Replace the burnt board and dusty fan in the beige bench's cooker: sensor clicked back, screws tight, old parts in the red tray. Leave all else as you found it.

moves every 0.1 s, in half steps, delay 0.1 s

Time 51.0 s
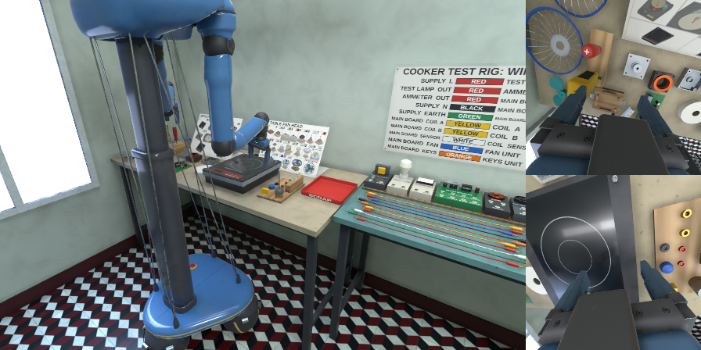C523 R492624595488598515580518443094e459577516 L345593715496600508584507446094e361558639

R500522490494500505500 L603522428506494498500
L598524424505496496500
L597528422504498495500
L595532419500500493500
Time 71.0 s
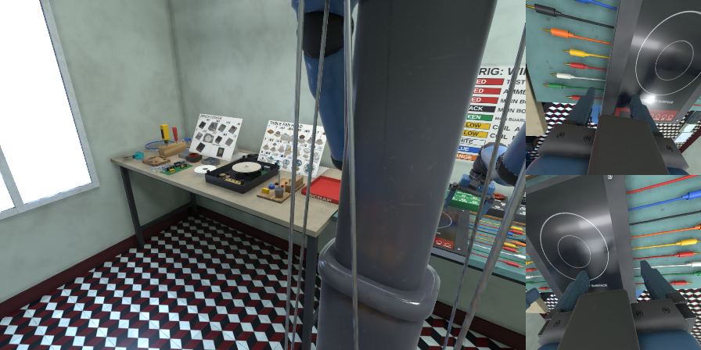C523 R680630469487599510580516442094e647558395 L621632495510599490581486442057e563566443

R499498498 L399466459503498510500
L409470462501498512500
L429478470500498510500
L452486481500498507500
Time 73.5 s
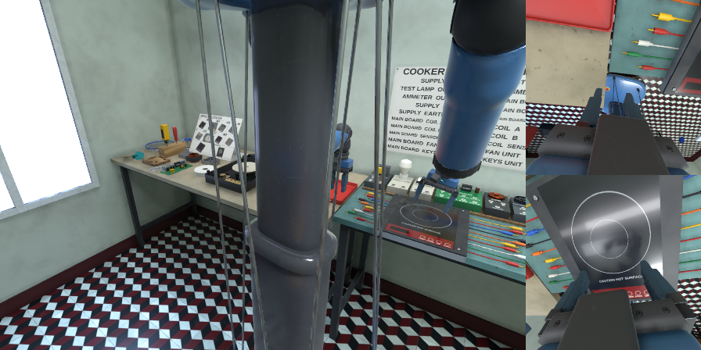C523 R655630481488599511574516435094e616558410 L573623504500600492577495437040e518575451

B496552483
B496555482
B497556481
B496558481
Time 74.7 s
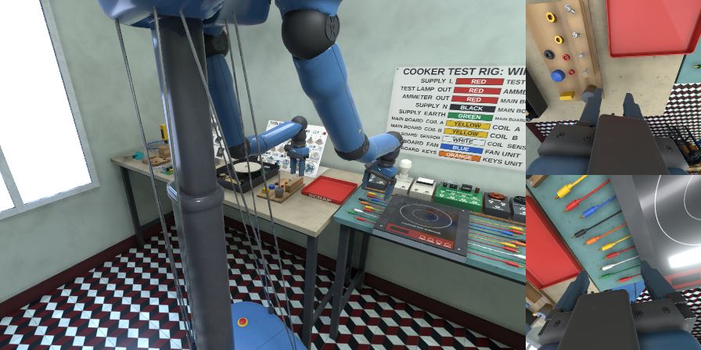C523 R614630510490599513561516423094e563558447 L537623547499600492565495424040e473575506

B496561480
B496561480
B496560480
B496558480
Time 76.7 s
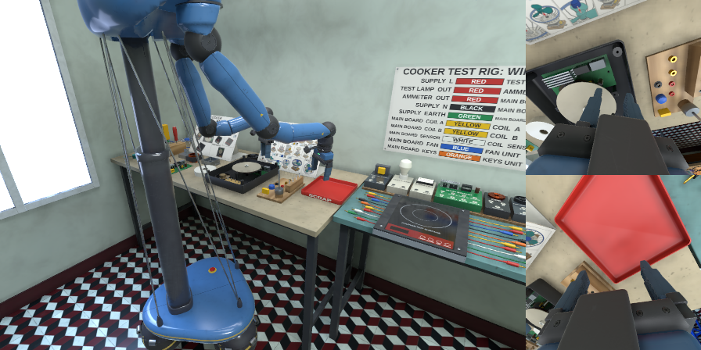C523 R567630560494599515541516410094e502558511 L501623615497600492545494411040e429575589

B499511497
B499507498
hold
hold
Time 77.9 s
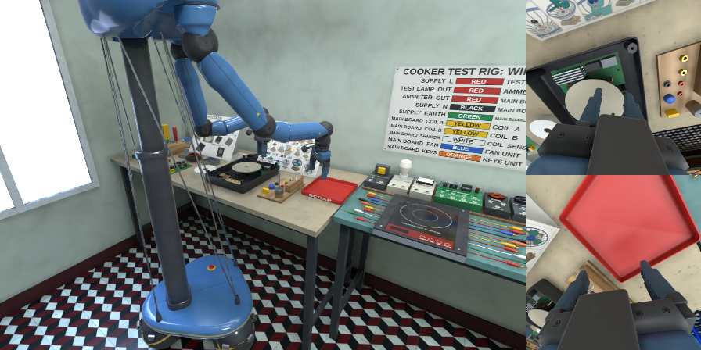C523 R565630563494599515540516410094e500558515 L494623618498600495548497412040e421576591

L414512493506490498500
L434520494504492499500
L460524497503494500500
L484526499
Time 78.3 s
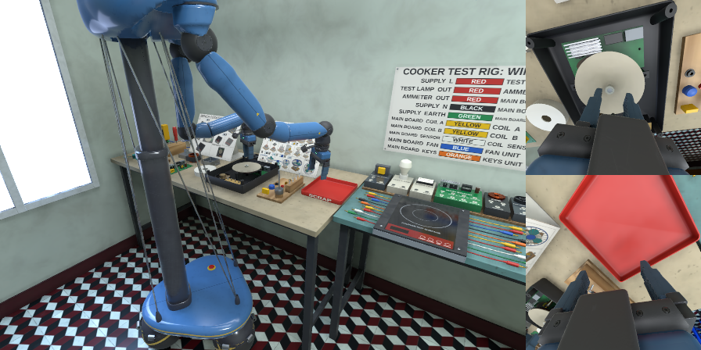C523 R565630562494599515540516410094e500558515 L476625616500600499555499416040e403577584

L496518498
hold
hold
hold
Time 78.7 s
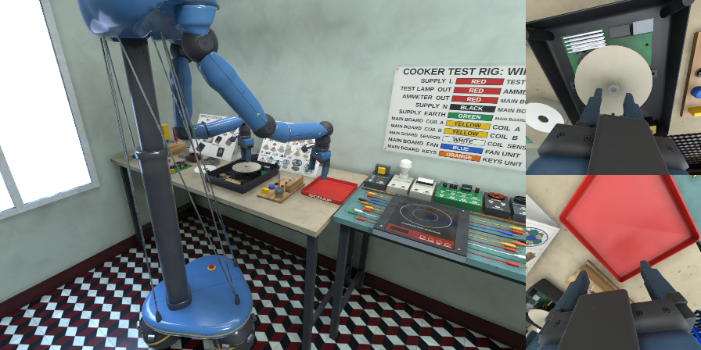C523 R565630563494599515540516410094e500558515 L474629616500600500556500417040e401576583

hold
hold
hold
L500518500
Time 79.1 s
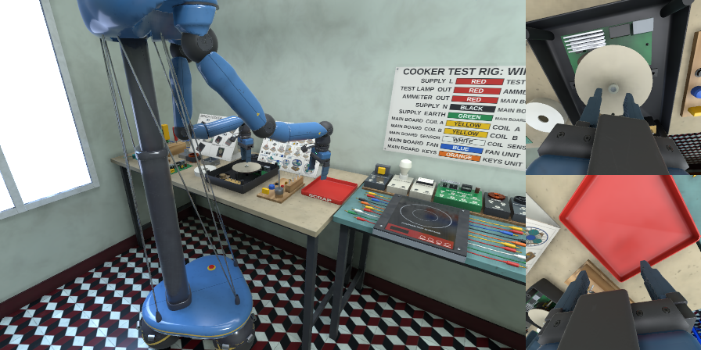C523 R565630563494599515540516410094e500558515 L474629616500600500556500417040e401576583

L500536500
L498538501
L498532501
L499520498
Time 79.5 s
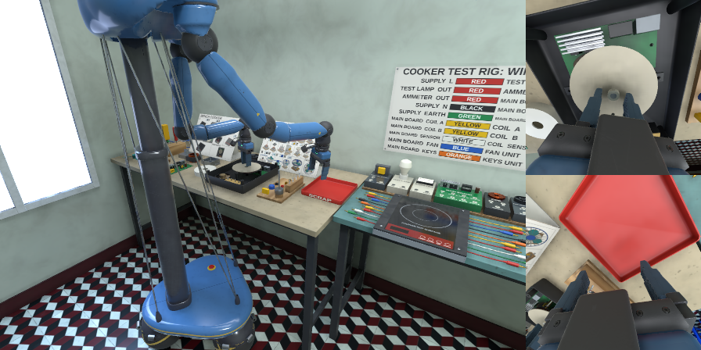C523 R565630563494599515540516410094e500558515 L474636616500600500556500417040e401576583

hold
hold
L500498500500500500469
hold
hold
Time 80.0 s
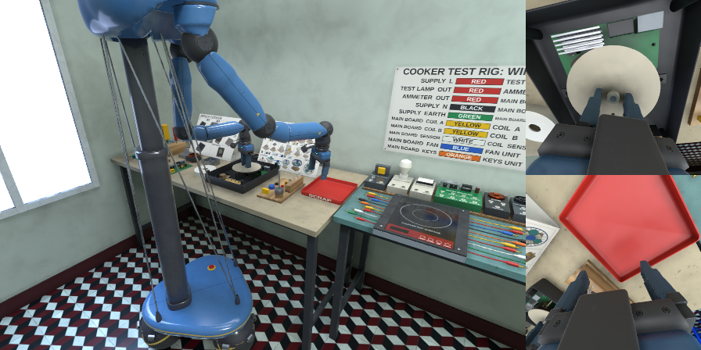C523 R565630563494599515540516410094e500558515 L474638616500600500556500417040e401576583

hold
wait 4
L498498501
L498496501
L500492500
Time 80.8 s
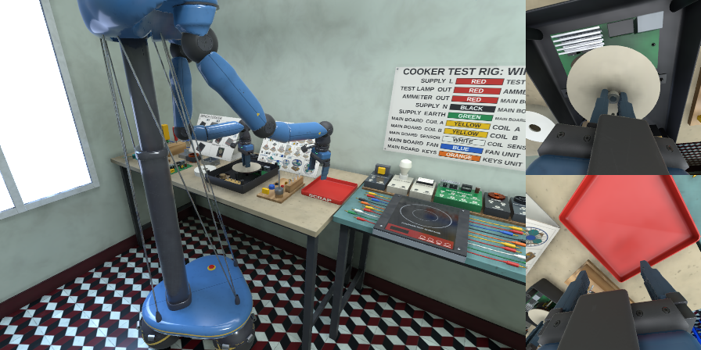C523 R565630563494599515540516410094e500558515 L474638616500600500556500417020e401576583

L500488500
L498490501
L498492501
hold
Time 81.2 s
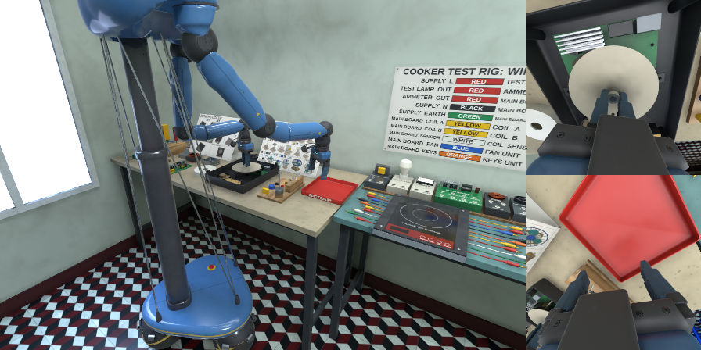C523 R565630563494599515540516410094e500558515 L474636616500600500556500417020e401576583

hold
hold
hold
L497488475
L491478447
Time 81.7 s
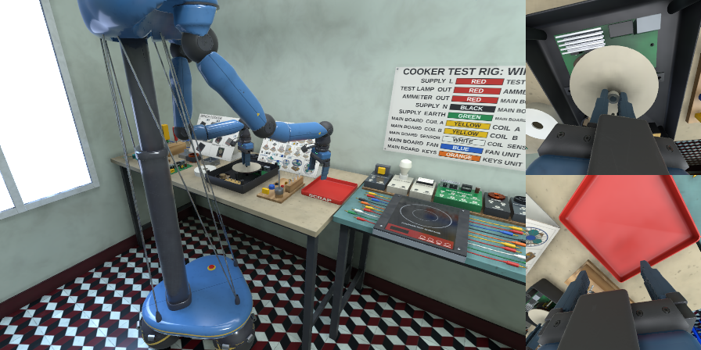C523 R565630563494599515540516410094e500558515 L473635616500600500556500417020e401576583

L485482415
L481490392
L480498394
L483508409
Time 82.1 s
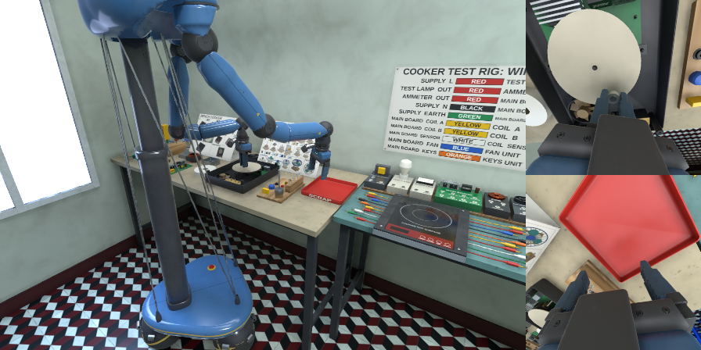C523 R565630563494599515540516410094e500558515 L471632598500600501556501417020e392575584

L489524437
L495542462
L497560482
L498572494
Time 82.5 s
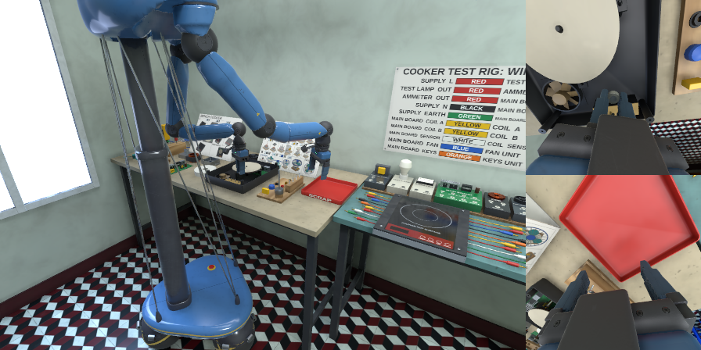C523 R565630563494599515540516410094e500558515 L468637583500600500556500417020e389574589

L500562497
L500542500
L500522500
hold
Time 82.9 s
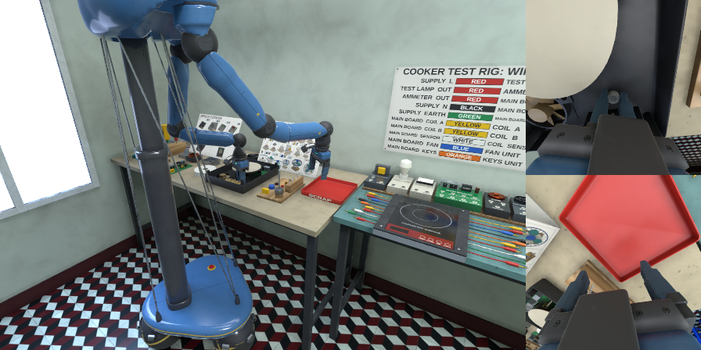C523 R565630563494599515540516410094e500558515 L468650583500600500556500417020e390575589

hold
L500500500500500500520
hold
hold
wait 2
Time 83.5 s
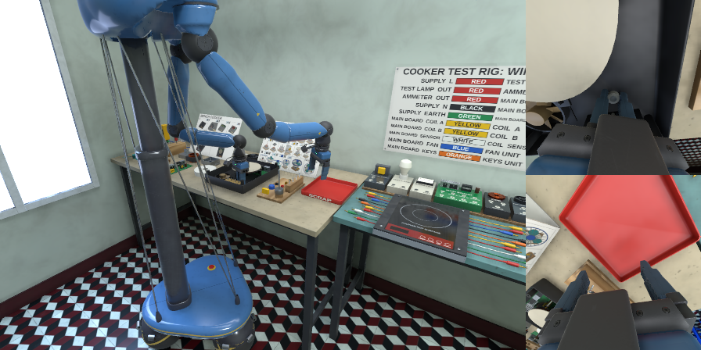C523 R565630563494599515540516410094e500558515 L468651583500600500556500417021e390575589

hold
R497498502500496500460 L500494500
R478496514499480498460 L500472500
R454494528499460498460 L500448500500500500495
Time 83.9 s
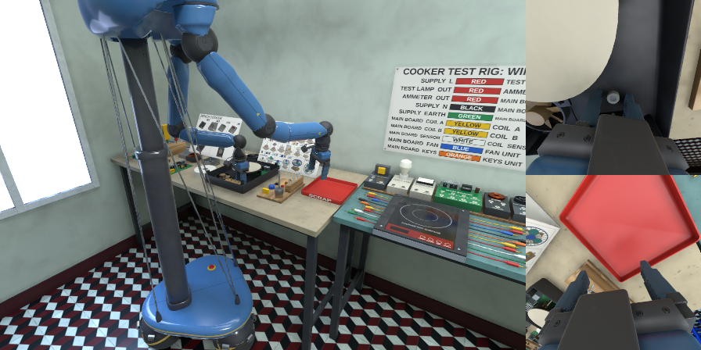C523 R565630563494599515541516410094e500558515 L468651583500600500556500417040e390575589

R428492544499438496460 L498428501
R405488556499420496466 L496418505500504500500
R396488561499412496500 L491424529502524503500
R397490562501410494500 L483438559505544506500
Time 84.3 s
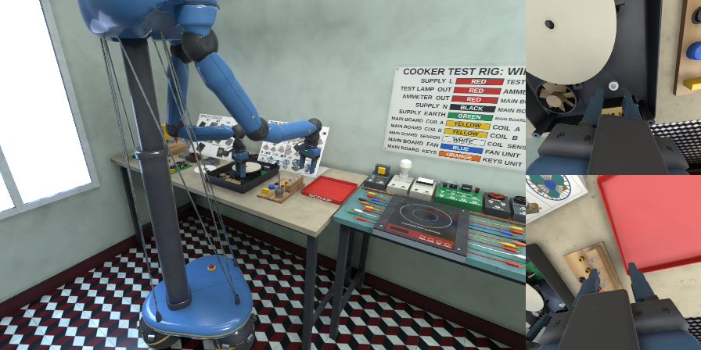C523 R550628572491599511577514437054e491562518 L468636583500600500555500416035e388574589

R402494559500416493500 L478458582503558508500
R409496556500424493500 L473476596501566512500
R411498557500422493500 L470488606498566511500
R407498562500418493500 L472496612497564510500
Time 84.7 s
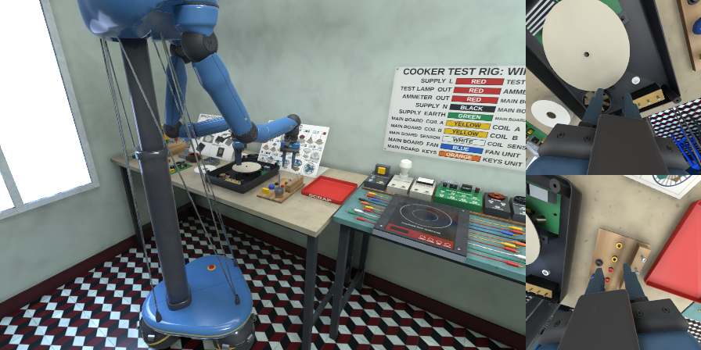C523 R528626585492600504600508497036e481565522 L463626600495600502516503401035e388574583

R406504561500416493500 L473504613499566508500
R409508556500418493500 L474510610501568509500
R421516547500428493500 L476520594504564509500
R437526539501442494500 L480530571504554509500
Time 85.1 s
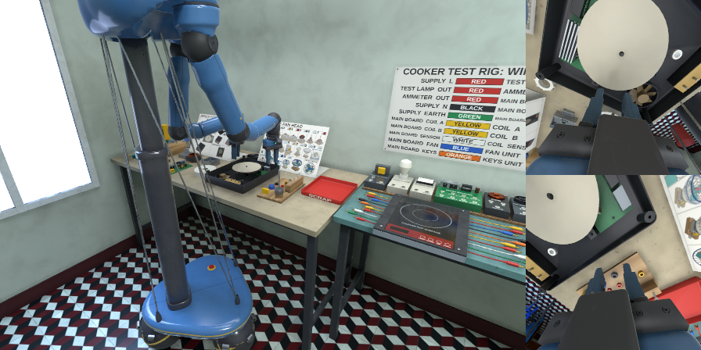C523 R507627598497600500582503557036e472565527 L457626624491600503467500406035e396575578

R458530523502460496500 L487532547505536506500
R478528511502478499500 L494530522504518505500
R492520503 L497522507
hold
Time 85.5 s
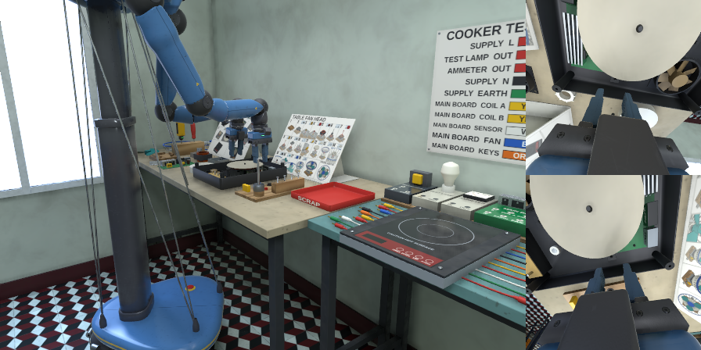C515 R494590636500600499582500557036e443521575 L464589679491599512418499442035e395532644

R499500502500500500500 L500502500
hold
hold
R500504500 L500504500
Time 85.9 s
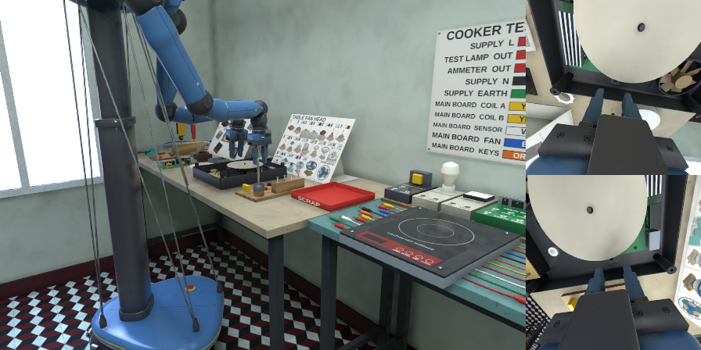C515 R494591636500600499582500557036e443521576 L464591679491599512418500442035e395532644

R500524500 L503522495
R499542502 L506542492
R499548502503498500500 L503548495501502498500
R499542502 L500542500
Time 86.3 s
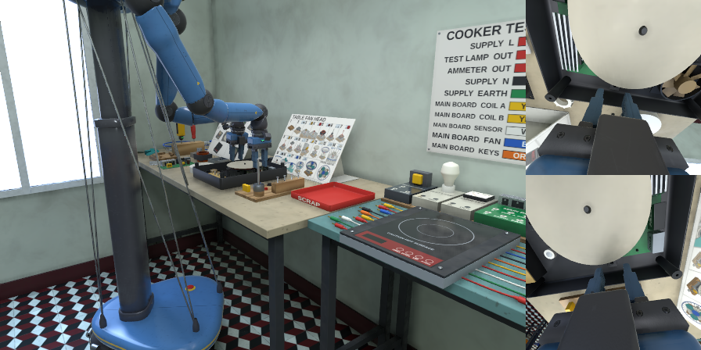C515 R494596636500600499582501557036e444520577 L465596678491599512418500442035e395532644

R497524500 L499526502
hold
R500500500
R500500500500500500473 L498498499500500500473
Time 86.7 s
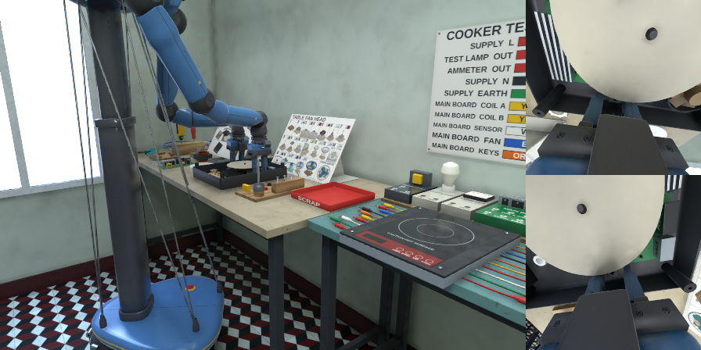C515 R494602637500600501582500558036e445520578 L465602678491599513418500443035e396532644

hold
hold
hold
hold
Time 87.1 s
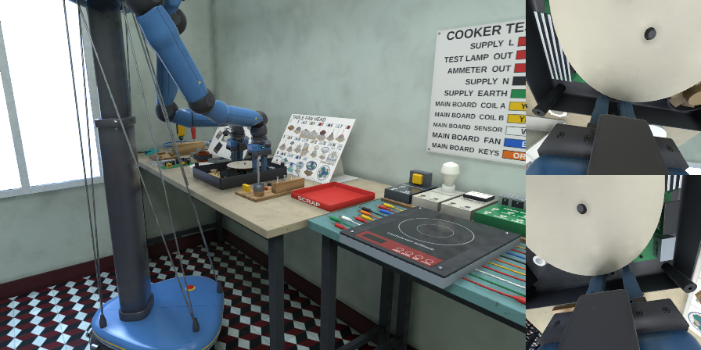C515 R494602637500600501582500558025e445519578 L465602678491599513418500443018e395532644

hold
hold
hold
R500486500 L500488500
R500474500 L500474500
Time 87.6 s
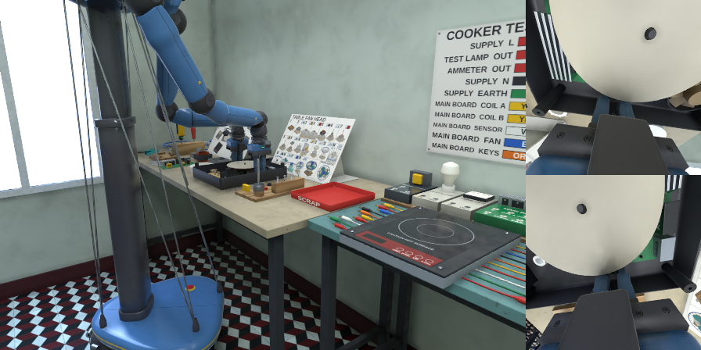C515 R494602637500600500582500558018e445519578 L465601678491599513418500443018e395532644

R500464500 L500464500
R498464496 L500464497
R498468482 L498468482
R496476463 L496474463502498501500
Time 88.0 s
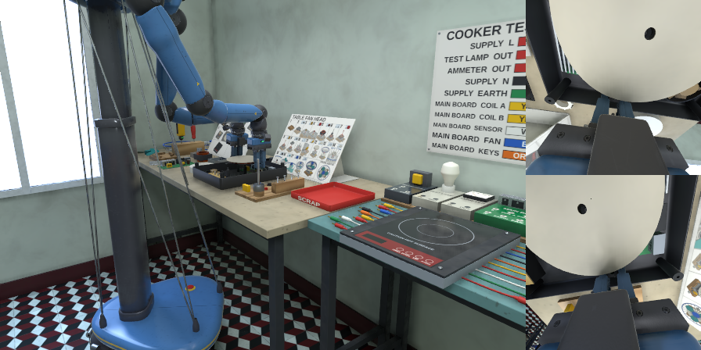C515 R494594636500600501582499558018e443521576 L465594678492599513418501443018e395532644

R494486447502500501500 L494484447503500500500
R493494434503500500500 L494490435
R493498434 L494494432
R494502439 L494498439502500501500
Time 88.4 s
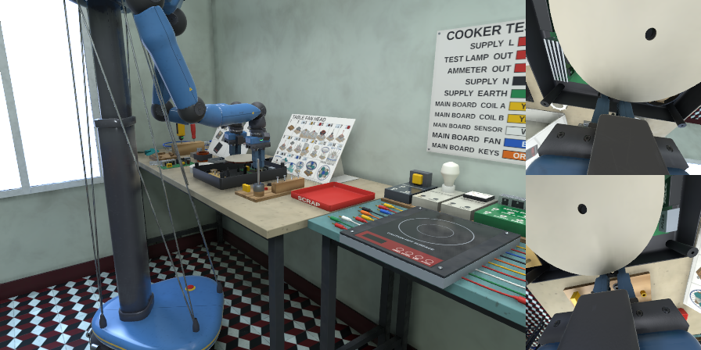C515 R493592624500600503582498558018e438526566 L464591665492599515418502443018e390532646

R495510458503500500500 L495504458503500500500
R497520476 L497512476504500498500
R500526490503500500500 L498520489503500500500
R500530497 L500526497
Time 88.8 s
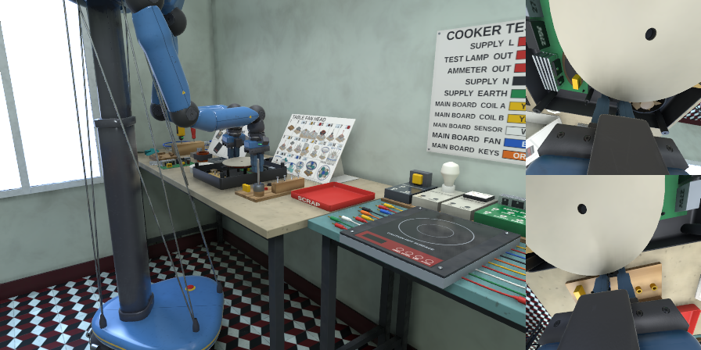C515 R492595615501600505582497558018e433529559 L463593657492598518418504443018e388531649

R500524500 L498522499500500500500
R500514500 L498514499
R500506500 L498506499
hold
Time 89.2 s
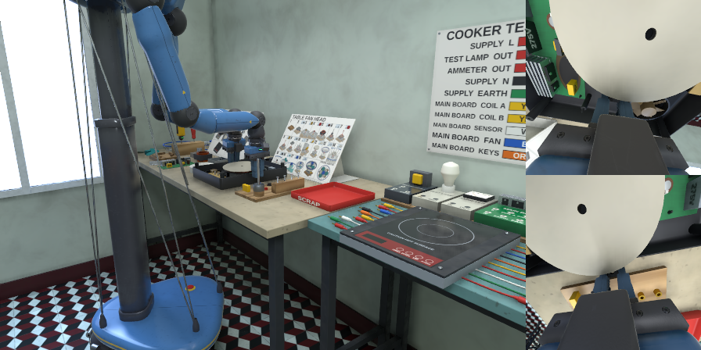C515 R492600615500600505582497558018e433529559 L463598657492598518418504442018e389531649

L500498500
hold
R500500500500500500518 L500500500500500500518
hold
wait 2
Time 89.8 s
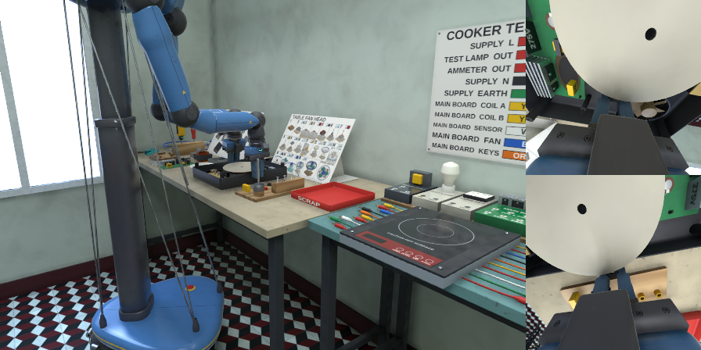C515 R492600615500600505582496558018e434529559 L463598657492598519418504443020e389531649

hold
hold
R498496499 L498494499
R498474499 L498474499
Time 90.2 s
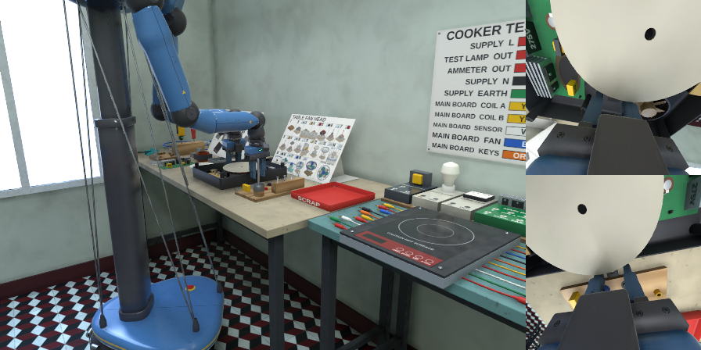C515 R492600615501600505582496558036e434529559 L463598657492598518418504443036e389531649

R501452498 L502454501500500500514
R506450492 L508444506498496499500
R509458484 L517446514498488499500
R515472479498500499500 L540456538496470495500
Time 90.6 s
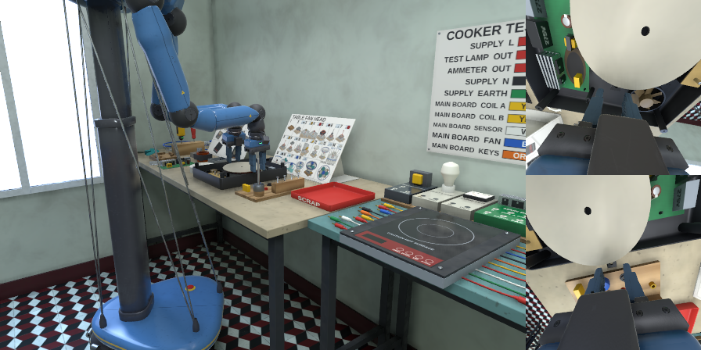C515 R493592615501600506582496558036e433530558 L464590657492598518419504442036e389531649

R518482478497498498500 L562466565495454494500
R512492486 L565476585495448494500
L561482597492444494500
L555490602491444496500
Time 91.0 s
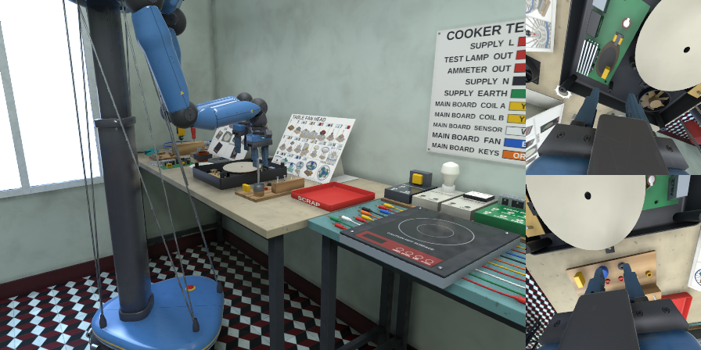C515 R495588611502600504581496559036e433530557 L475582670492599511441504420050e402533647

L550496603491444499500
L556506601493444500500
L564514596496442499500
L570516595501440496500
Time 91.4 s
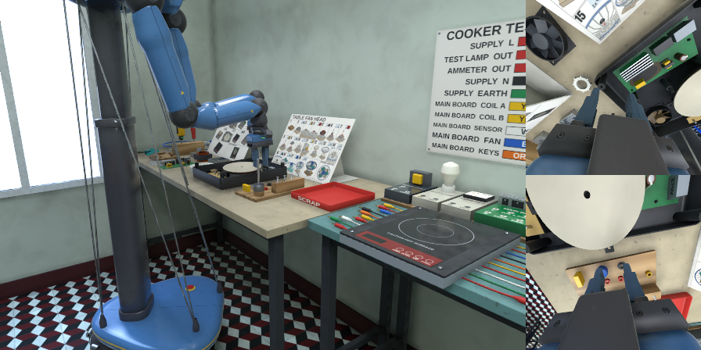C515 R495588611502600504581496559036e433530557 L487581693491600500480498402050e422532656

L570514595505442493500
L564512594505444493500
L553512588506448492500
L540516575506456492500
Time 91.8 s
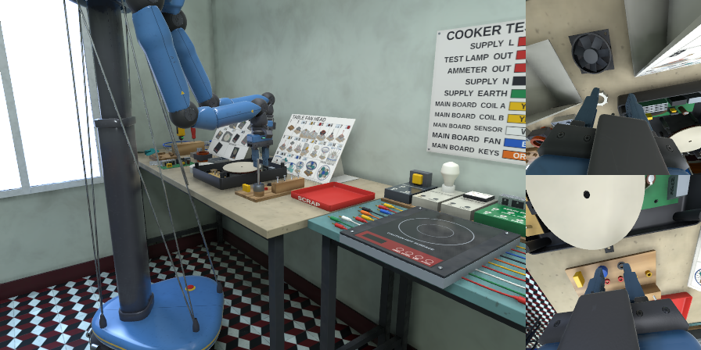C515 R496588611502600504581496559036e433530557 L501584715495600497524498403050e439525670

L530520558505466493500
L519522535503478495500
L508522516502490497500
L502514504503496500500
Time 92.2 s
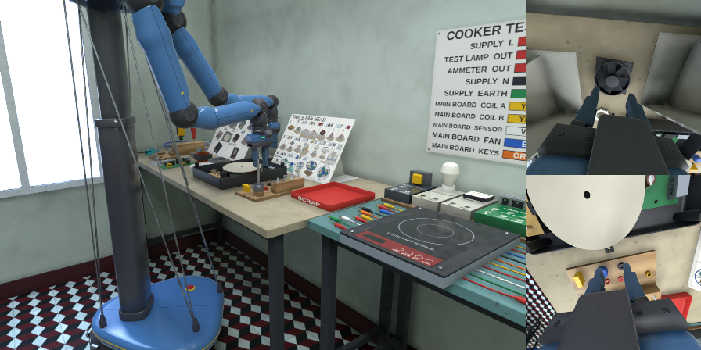C515 R496588611502600504581496559036e433530557 L508589728500600499549499413050e446519679

hold
L501500498
hold
hold
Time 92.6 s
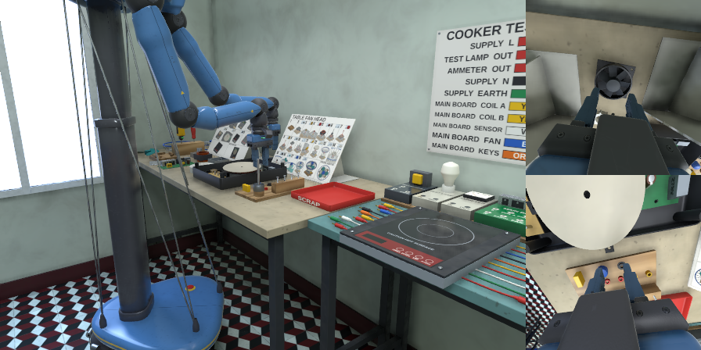C515 R496588611502600504581496559036e433530557 L508590729500600500551500414050e447518679

L500528500
L498558499
L498562499498502499500
L497552500
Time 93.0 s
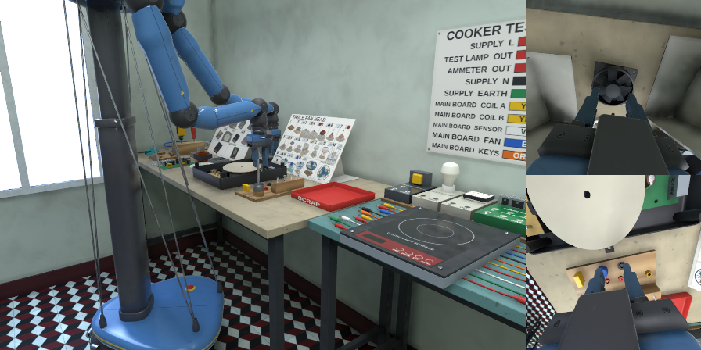C515 R496588611502600504581496559036e433530557 L508599728500600500550500414050e448517680

L499530502
hold
hold
L498498499500500500470
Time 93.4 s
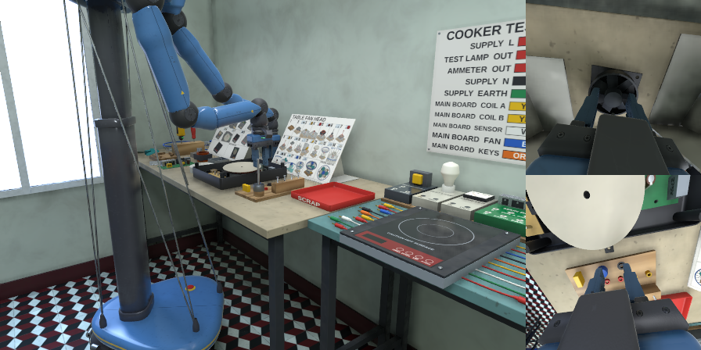C515 R496588611502600504581496559036e433530557 L508604729500600499550499413050e451515683

hold
hold
hold
hold
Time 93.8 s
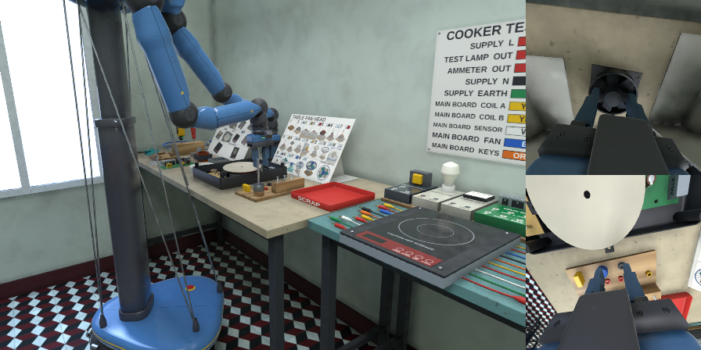C515 R496588611502600504581496559036e433530557 L508604729500600499550499413044e450515683

hold
hold
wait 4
L501498498
hold
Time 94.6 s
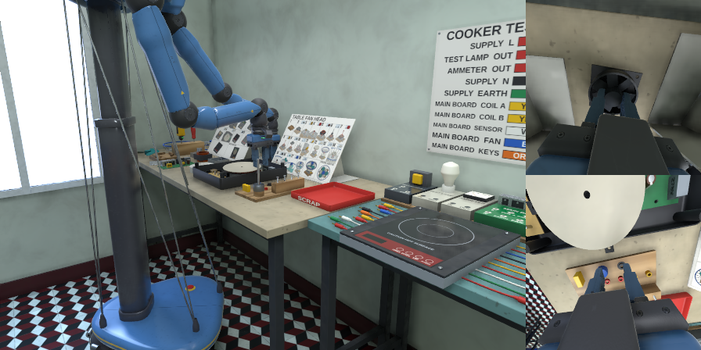C515 R496588611502600504581496559036e433530557 L508604729500600499550499413030e450515683

hold
hold
R487494498500522500514 L498480499
R466486496502544501500 L498460499
R437474492502562504500 L495444494502498501500
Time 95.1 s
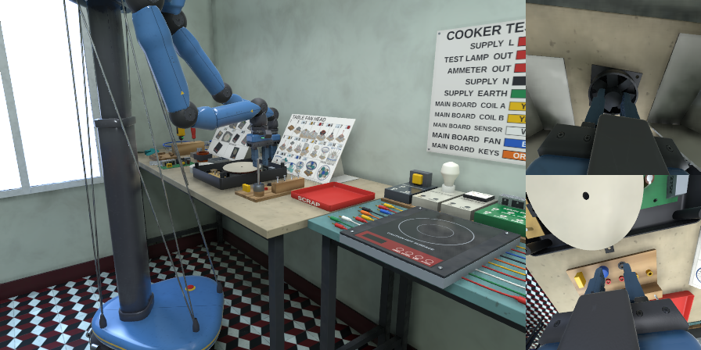C515 R495587611502600504585496553036e432530556 L508603728500600499550499413030e450516682

R415468492502572504500 L489430485
R429474494502562504500 L471426465503496500500
R455484495503546502500 L456428447504492501500
R478492497503526502500 L449438437503492500500
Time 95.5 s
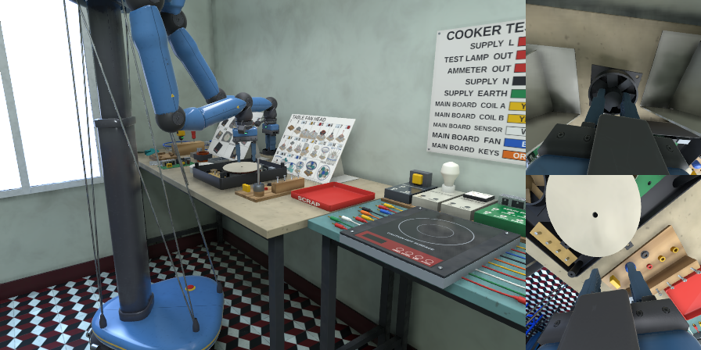C515 R480581609502600505600498508050e423532550 L505588725500600501552501414030e442522675

L450448436502496497500
L463462430499500494500
L481476430496506495500
L492486438495506504500
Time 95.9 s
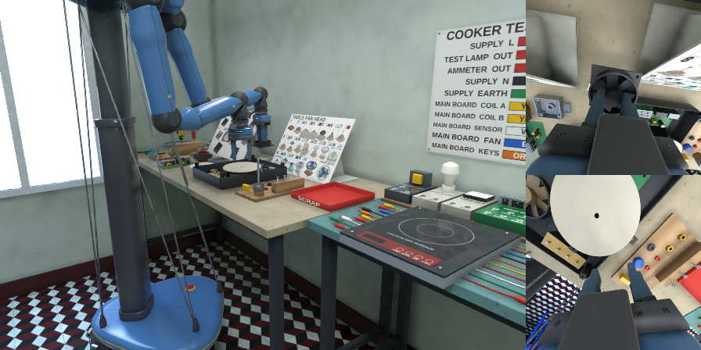C515 R477580609502600506600499496050e421533548 L495576710503600503554501416030e429530663

L498490450494504513500
L502494472495502511500
L501498491
hold
